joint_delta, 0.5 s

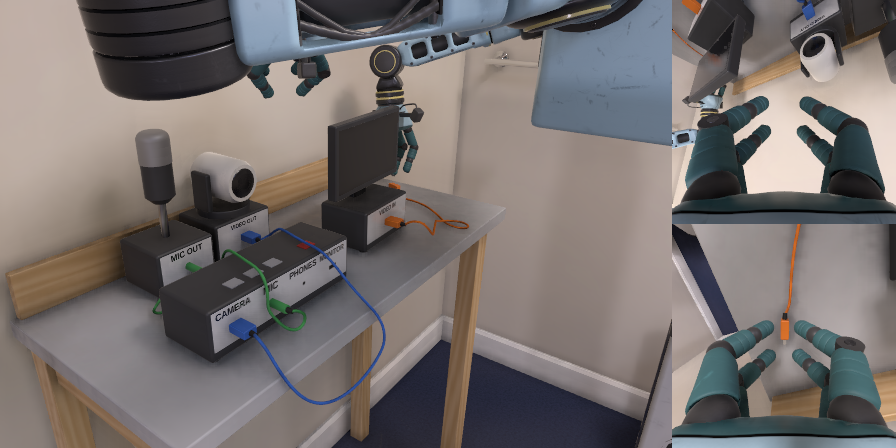R joints 74 43 -95 66 92 -78 -51, 520 -298 59, -16 5 -99, 27 96 1, 20, tips 19 -18 131, 19 18 131, -19 17 131, -19 -18 131. L joints 72 63 -67 136 63 -65 -51, 463 106 301, 56 -40 -73, 58 81 0, 31, tips 19 24 131, 19 -24 131, -19 -23 131, -19 23 131. Torso joints 754. Base. Camera -66 675 417, 56 -73 -40, -79 -61 0

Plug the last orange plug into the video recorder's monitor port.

R497453505407502504459499t500500500i500500500m500500500r500500500 L499501500500501501498500t500499500i500500499m500500500r500500500 B500500500
